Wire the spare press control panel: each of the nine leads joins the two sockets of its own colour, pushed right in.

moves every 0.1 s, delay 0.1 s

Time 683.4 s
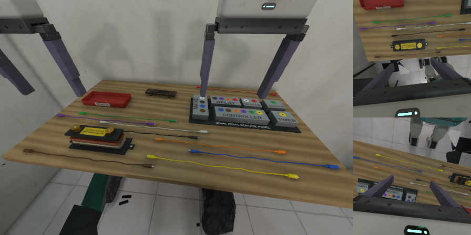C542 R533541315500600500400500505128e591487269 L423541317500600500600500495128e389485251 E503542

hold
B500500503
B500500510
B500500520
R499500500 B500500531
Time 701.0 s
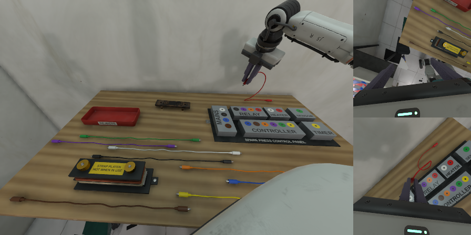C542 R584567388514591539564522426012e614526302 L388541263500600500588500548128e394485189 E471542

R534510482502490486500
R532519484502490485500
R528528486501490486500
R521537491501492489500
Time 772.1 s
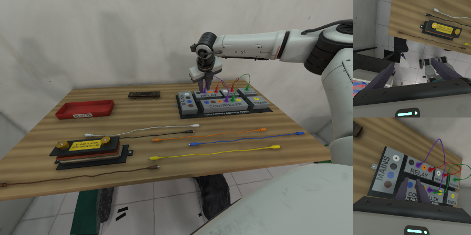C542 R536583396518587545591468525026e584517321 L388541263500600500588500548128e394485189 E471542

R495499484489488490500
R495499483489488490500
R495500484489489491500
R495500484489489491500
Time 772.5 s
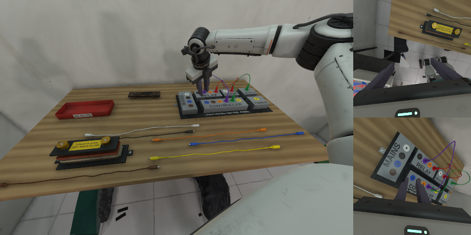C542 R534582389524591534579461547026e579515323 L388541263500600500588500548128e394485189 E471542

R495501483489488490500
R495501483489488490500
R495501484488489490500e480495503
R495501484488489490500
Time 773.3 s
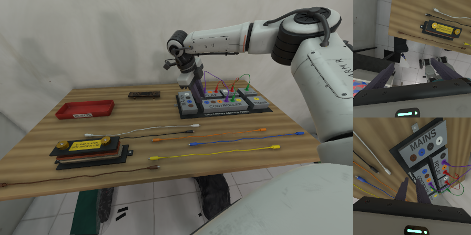C542 R529583374543589515543465583026e564513325 L388541263500600500588500548128e394485189 E471542

R495505484489488490500
R495505484489488490500
R495506484489488490500
R495508485489489491500
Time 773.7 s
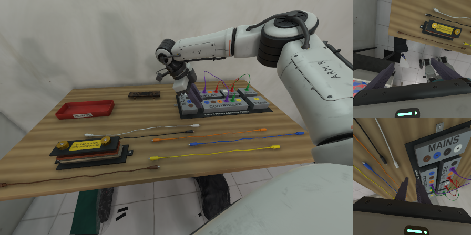C542 R527585367554584509522475594026e556514326 L388541263500600500588500548128e394485189 E471542

R495509486489489491500
R496510487489488490500
R496512487489488490500
R496516487490489491500
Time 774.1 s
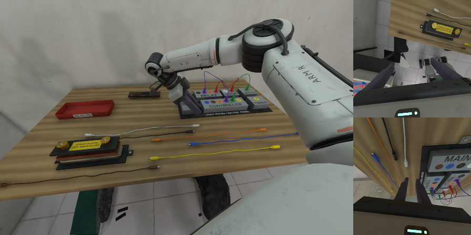C542 R525590361565576507501490600026e548517327 L388541263500600500588500548128e394485189 E471542

R496520488493493494500
R497521489496496497500
R498514493
R499505498
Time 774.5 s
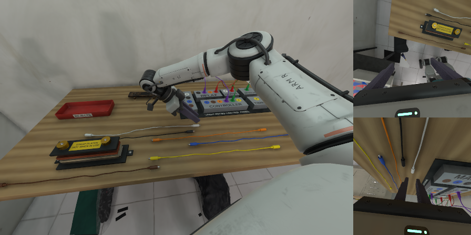C542 R524598356570571506491500600026e542522327 L388541263500600500588500548128e394485189 E471542

R500500500500500500500
R500500500
R500502500
R500511500
R500521501500499500500
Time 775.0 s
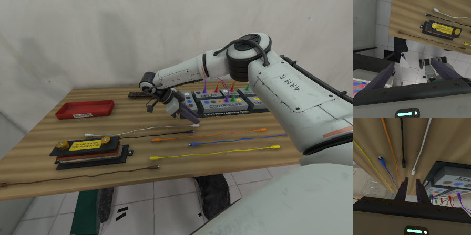C542 R523599356570571506491500600026e542523328 L388541263500600500588500548128e394485189 E471542

R500523501
R500518500
R500510500
hold
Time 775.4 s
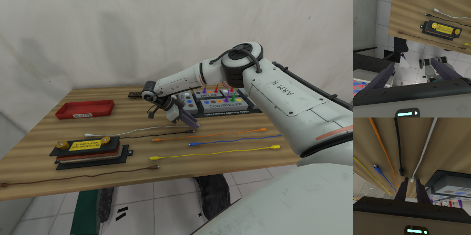C542 R523607356570571507490500600026e540528328 L388541263500600500588500548128e394485189 E471542

hold
R500501500500500500474
hold
hold
hold
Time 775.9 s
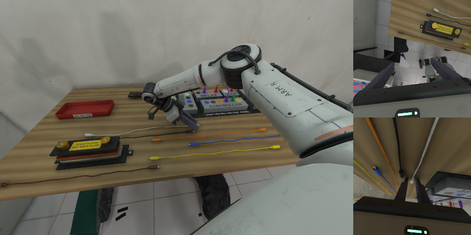C542 R523608356571570507490500600016e540528328 L388541263500600500588500548128e394485189 E471542

hold
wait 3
R500491504500500502500
R500481508501501503500
R499476511503504507500e513482499
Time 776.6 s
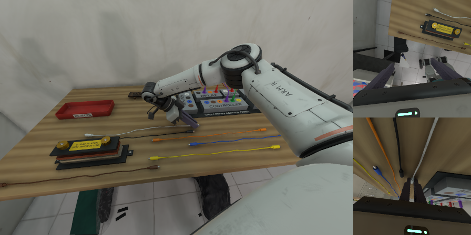C542 R523606356570571507490500599012e540527328 L388541263500600500588500548128e394485189 E471542

R499477512505507512500e521479499
R499479513506508514500
R500482514507508515500
R500485516507508515500
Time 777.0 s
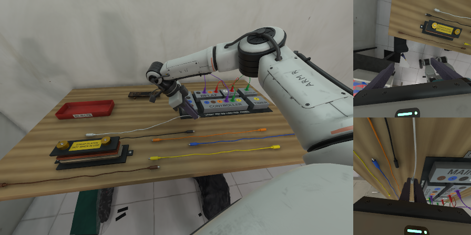C542 R523596362558581507500492600012e549520328 L388541263500600500588500548128e394485189 E471542

R500486517506508515500
R500488518506508514500
R500489519507508514500
R500491519507508515500
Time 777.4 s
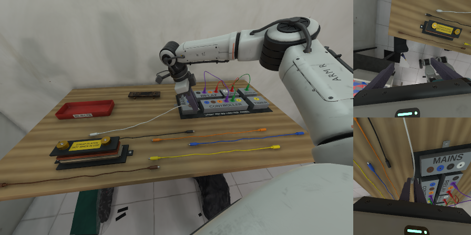C542 R523590369540591509515484598012e561516327 L388541263500600500588500548128e394485189 E471542

R500492520507507515500
R500493521507508515500
R500494521507508515500
R500494521507508515500
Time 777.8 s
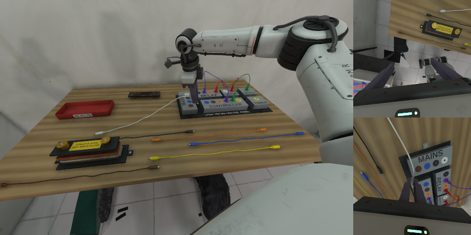C542 R523586378519597515531480593012e571516325 L388541263500600500588500548128e394485189 E471542

R500495521507508515500
R499496521507508515500
R499497521507507515500
R499497522507507515500
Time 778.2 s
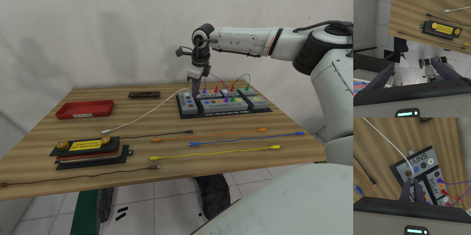C542 R522584387499597524547479586012e581518323 L388541263500600500588500548128e394485189 E471542

R499497522507508515500
R499497522507508515500
R497498522507508515500
R496500521506508515500
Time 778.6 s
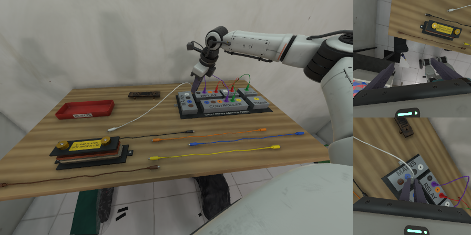C542 R522583397481592535561483578012e589523321 L388541263500600500588500548128e394485189 E471542

R496500521507508515500
R495503521507508515500
R493505521507508515500
R491510522506507514500e502508500
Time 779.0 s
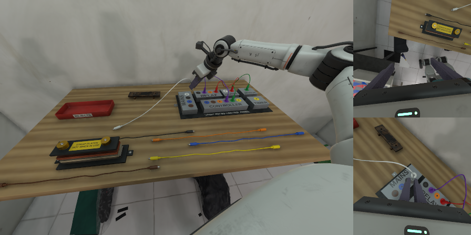C542 R520583407466582547573492568012e594527319 L388541263500600500588500548128e394485189 E471542

R489514521506506512500
R491518516504504507500
R495519509
R498511504
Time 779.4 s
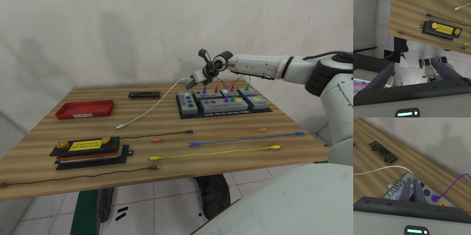C542 R516589415457571556579500561012e593531320 L388541263500600500588500548128e394485189 E471542

R500503501
hold
hold
R500504500500500501500
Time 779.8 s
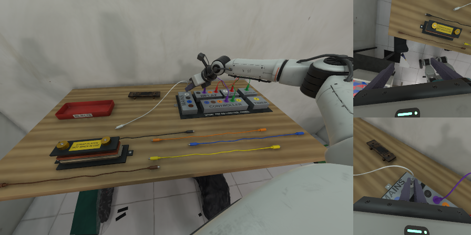C542 R515592416457571556580500561012e592532321 L388541263500600500588500548128e394485189 E471542

R500507500
R500508500501500501500
R500508500
R501509500499500499500
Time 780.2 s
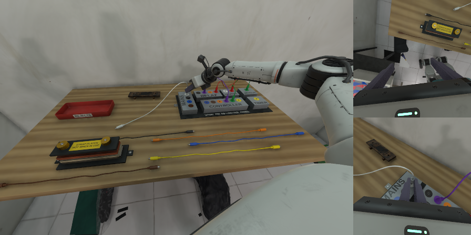C542 R515595416456570557580501561012e592534321 L388541263500600500588500548128e394485189 E471542

R502509500
R502512499498500498500
R503516498
R503518498497500498500
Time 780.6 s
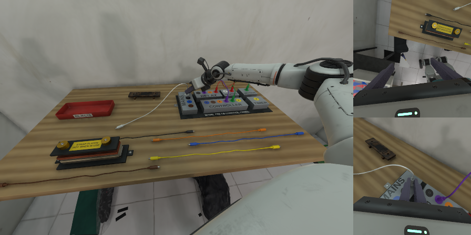C542 R515596417456570557579500561012e591534322 L388541263500600500588500548128e394485189 E471542

R503521498
R504524498495501496500
R505524497
R505524497495500496500
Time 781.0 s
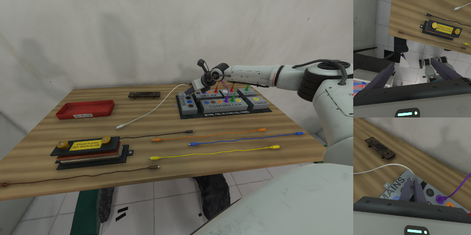C542 R515598417456570557580500560012e591535322 L388541263500600500588500548128e394485190 E471542

hold
hold
R503513499497500498500
R500503500499500500510
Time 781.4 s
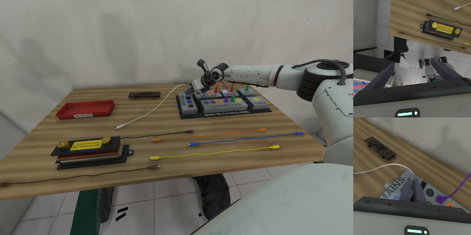C542 R515598417456570557580500561012e591535322 L388541263500600500588500548128e394485190 E471542

R500501501500500500500
R500500501
hold
hold
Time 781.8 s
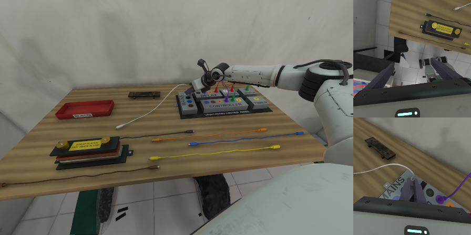C542 R515598416456569557579500561012e592535321 L388541263500600500588500548128e394485189 E471542

hold
R500498498
R505491493
R511483486499500500508
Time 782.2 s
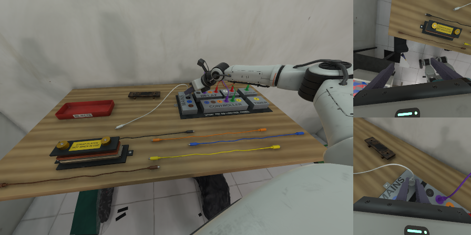C542 R515597416456569557579500561022e592535321 L388541263500600500588500548128e394485189 E471542

R515472481497502500500
R513466478495504501500
R497473479491507502500e503485496
R481485482487510503500
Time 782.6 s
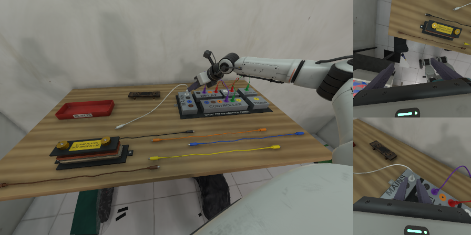C542 R521586409458571556581503558030e600532316 L388541263500600500588500548128e394485189 E471542

R472493484485511503500
R472497484485511503500
R473498484485511503500
R473499484485511503500
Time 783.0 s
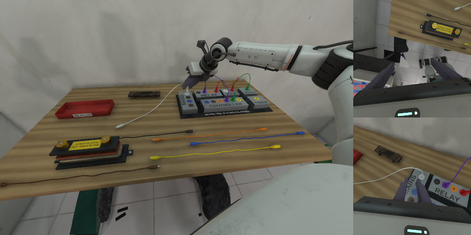C542 R511581401462580546589517542030e592525320 L388541263500600500588500548128e394485189 E471542

R472500484486511504500
R472501484486511504500
R473500485485511503500
R473500485485511503500
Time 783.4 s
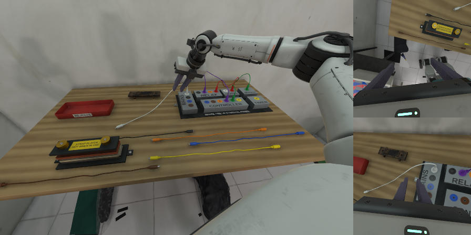C542 R499581394465587534593530521030e581522324 L388541263500600500588500548128e394485189 E471542

R473500484486511503500
R473501484486511503500
R473500484486511504500
R473500485486511504500
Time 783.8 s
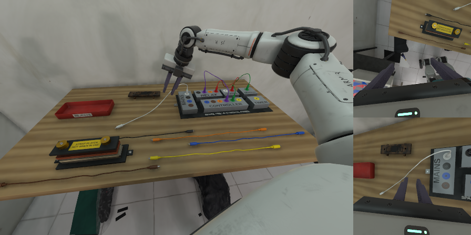C542 R487581387465592519593536497030e569521327 L388541263500600500588500548128e394485189 E471542

R473500485485511503500e474499502
R473500484485511503500e474500502
R473500484486511503500e476502501
R473501484486511504500
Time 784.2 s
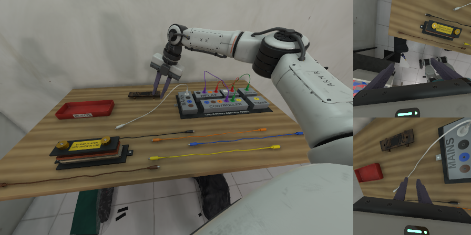C542 R475581380463593505589537473030e558522328 L388541263500600500588500548128e394485189 E471542

R473500485486511504500
R473500485486511503500
R473500484486511503500
R473500484485511504500
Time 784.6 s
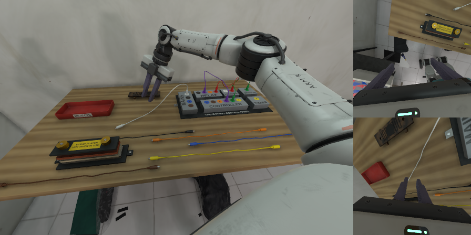C542 R463581373458590491580533450030e547524329 L388541263500600500588500548128e394485189 E471542

R473500485485511504500
R473502484486511503500
R473503484486511503500
R473506485486511504500
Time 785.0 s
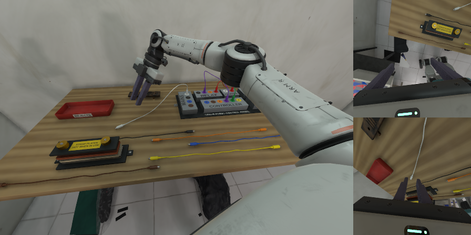C542 R451582366451585479569523431030e538528328 L388541263500600500588500548128e394485189 E471542

R474509486486511504500
R475512486486511503500
R475519485487511503500
R476526486488509503500
